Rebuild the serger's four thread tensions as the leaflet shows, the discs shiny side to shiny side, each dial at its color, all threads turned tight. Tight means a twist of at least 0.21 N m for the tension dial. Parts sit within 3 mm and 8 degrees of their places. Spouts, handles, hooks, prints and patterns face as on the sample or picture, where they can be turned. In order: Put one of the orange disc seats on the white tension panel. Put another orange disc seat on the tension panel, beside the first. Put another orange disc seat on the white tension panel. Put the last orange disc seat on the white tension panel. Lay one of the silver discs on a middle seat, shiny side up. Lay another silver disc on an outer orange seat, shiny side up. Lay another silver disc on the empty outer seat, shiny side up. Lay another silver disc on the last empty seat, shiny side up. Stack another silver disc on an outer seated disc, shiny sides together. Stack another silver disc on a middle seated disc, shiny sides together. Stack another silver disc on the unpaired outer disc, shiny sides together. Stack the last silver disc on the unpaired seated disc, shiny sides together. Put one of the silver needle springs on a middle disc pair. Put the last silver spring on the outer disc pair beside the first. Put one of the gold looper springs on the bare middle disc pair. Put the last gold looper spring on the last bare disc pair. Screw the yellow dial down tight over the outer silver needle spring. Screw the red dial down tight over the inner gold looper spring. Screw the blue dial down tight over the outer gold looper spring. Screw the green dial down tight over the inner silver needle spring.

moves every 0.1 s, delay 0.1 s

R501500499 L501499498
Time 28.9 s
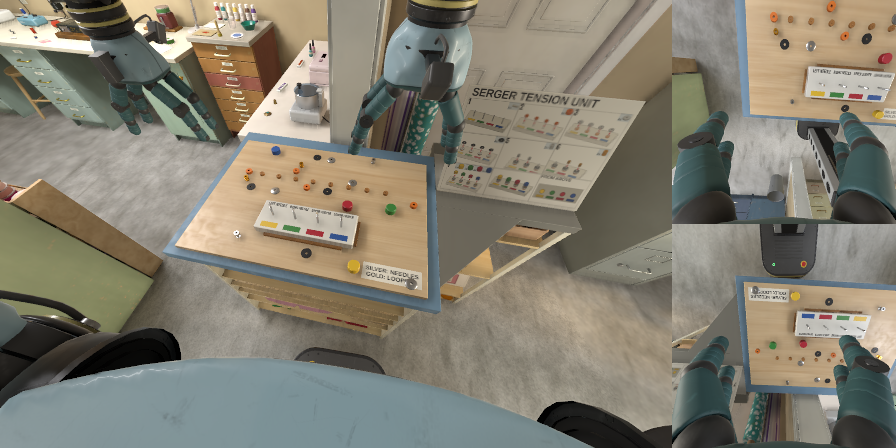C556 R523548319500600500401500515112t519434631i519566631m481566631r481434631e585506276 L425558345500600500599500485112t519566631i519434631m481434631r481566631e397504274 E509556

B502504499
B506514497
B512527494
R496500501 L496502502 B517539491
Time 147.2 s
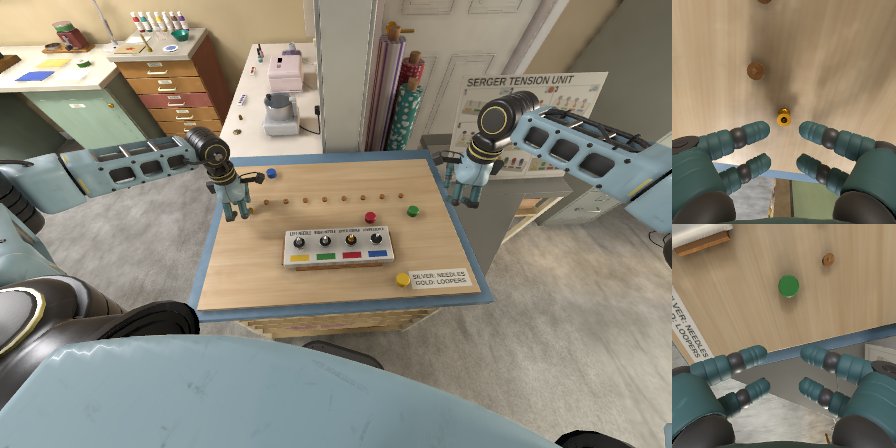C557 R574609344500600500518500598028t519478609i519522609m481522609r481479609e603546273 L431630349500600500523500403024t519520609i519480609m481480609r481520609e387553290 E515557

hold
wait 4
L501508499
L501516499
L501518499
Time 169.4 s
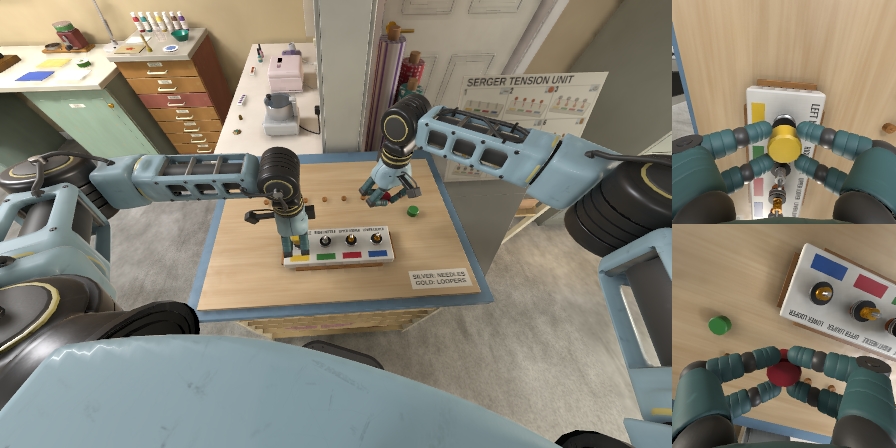C557 R530610341500600500409500458005t519490607i519511607m481510607r481490608e581547285 L476619318500600500466500594020t519518609i519482609m481482609r481518608e401561305 E515557

L501500499500436499500t500495500i500505500m500505500r500496500
L501499499500454499500
L500500499500475500500t500495500i500505500m500505500r500496500
Lt500501500i500505500m500505500r500496500
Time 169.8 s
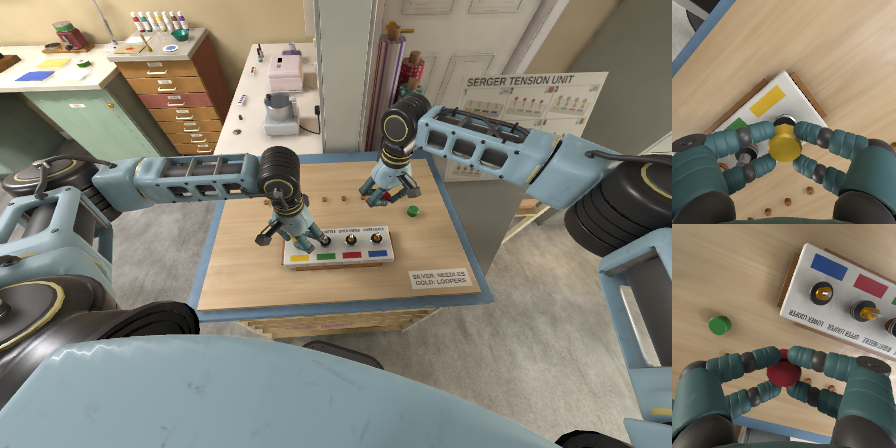C557 R530610341500600500409500458005t519490607i519511607m481510607r481490608e581547285 L476619318501600500414500551012t519514609i519486609m481486609r481515608e401562304 E515557

Li500503500m500500501r500496500
Lt500496497i500505496m500505496r500495497
L500501499500504500500t500492495i500509492m500509492r500491493
L500501499500523500500t500491495i500510492m500511492r500490492
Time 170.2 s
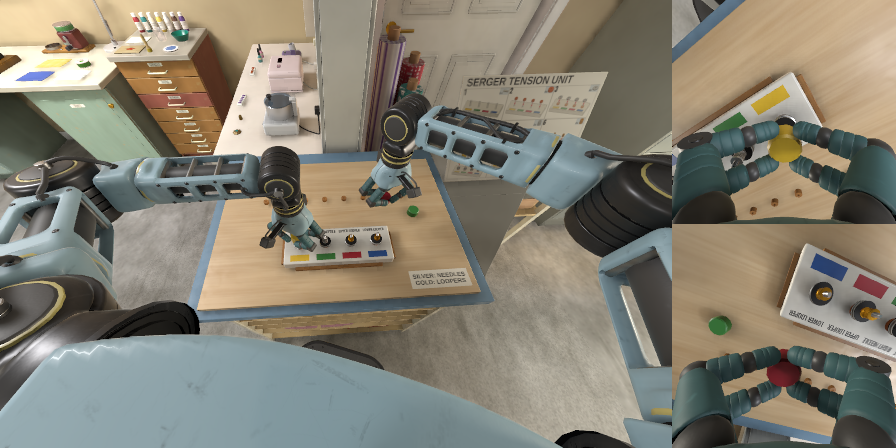C557 R529610341500600500409500458005t519490607i519511607m481510607r481490608e581547285 L476619318500600500412500548008t519513608i519489609m481489608r481512608e401562304 E515557

L500500499500545500500t500494497m500509494e501494502
L500499499501561500500t500495497
L500499499501567500500t500494496i500510492m500509493r500491493
L501499499500568500500t500493495i500512491m500511492r500490492
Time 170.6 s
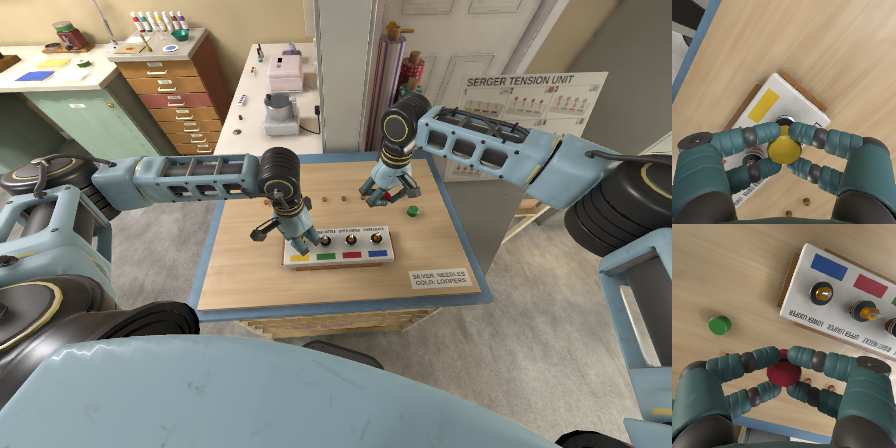C557 R529610341500600500409500458005t519490607i519511607m481510607r481490608e581547285 L476620318500600500449500586005t519511607i519489607m481490607r481511607e401561304 E515557

L501499499500568501500t500492494i500513489m500512490r500488490
L501499499500568501500i500513490
L501499499500568501500
L501499499500568500500e501493502
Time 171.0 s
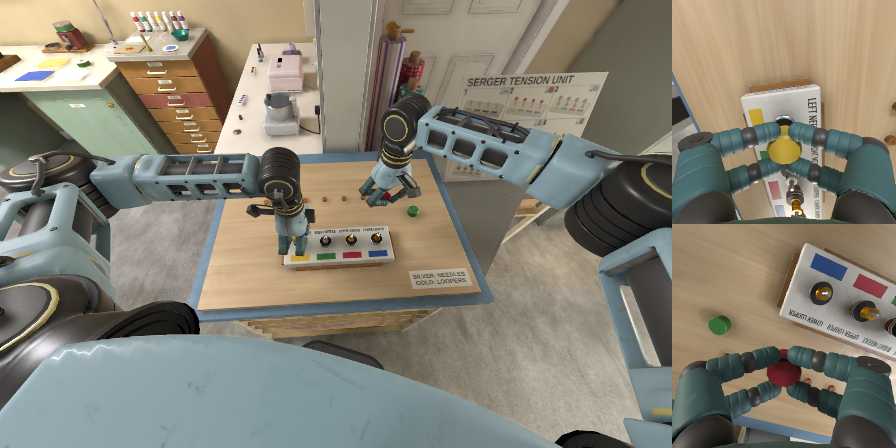C557 R530610341500600500409500458005t519490607i519511607m481510607r481490608e582547285 L476620318500600500529500596005t519511607i519490607m481491607r481511607e401560305 E515557

L501499499500568500500
L501499499500569500500
L501499499501569500500
L501499499501568500500
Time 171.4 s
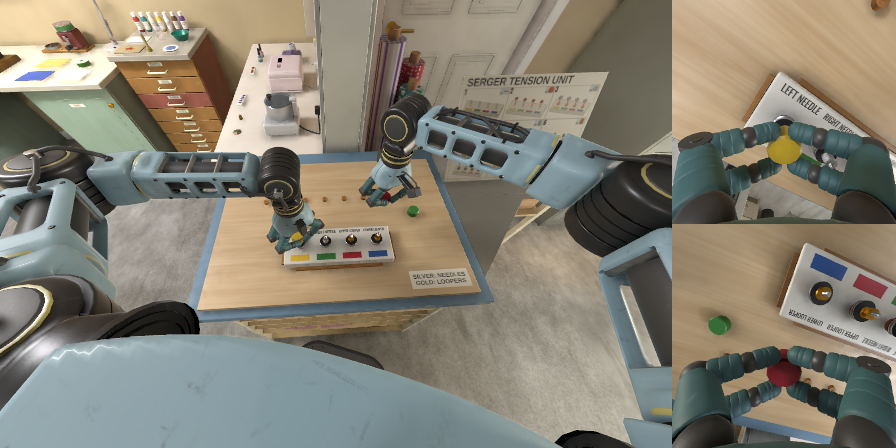C557 R530610341500600500409500458005t519490607i519511607m481510607r481490608e582547285 L476620318500600500590500543005t519511607i519490607m481491607r481511607e401558305 E515557

L501499499500568501500
L501499498500568501500
L501499498500568501500
L501499498500568500500e500495501
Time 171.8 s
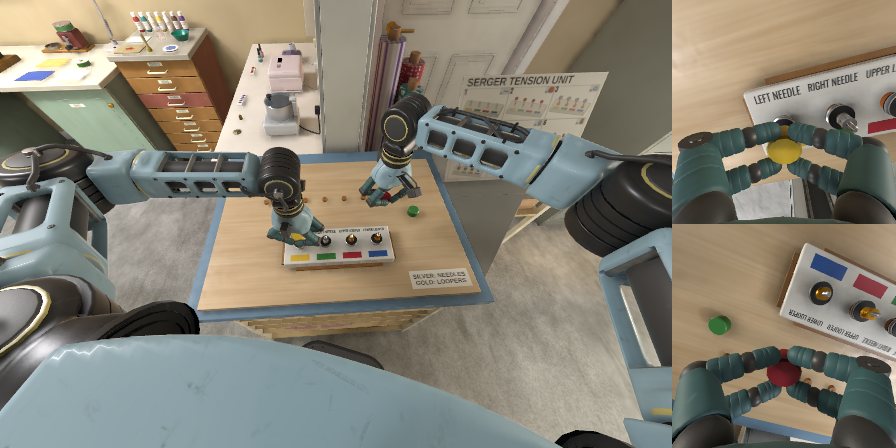C557 R530610341500600500409500458005t519490607i519511607m481510607r481490608e582547285 L476620318500600500592500462005t519511607i519490607m481491607r481511607e401558305 E515557

L501499498500568500500
L501499498500568500500
L501499498500568501500
L501499499500568501500
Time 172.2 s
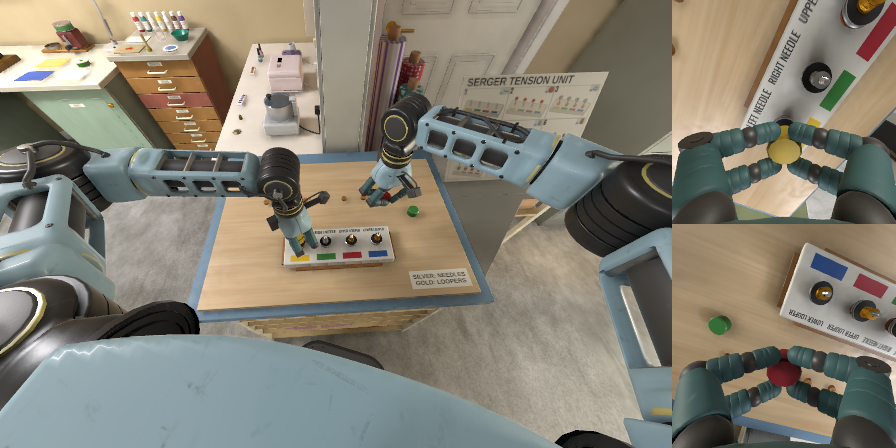C557 R530610341500600500409500458005t519490607i519511607m481510607r481490608e582547285 L476620318500600500534500406005t519511607i519490607m481491607r481511607e401556305 E515557

L501499499500569501500
L501499499500568500500e500495501
L501499499500568500500
L501499499500568501500
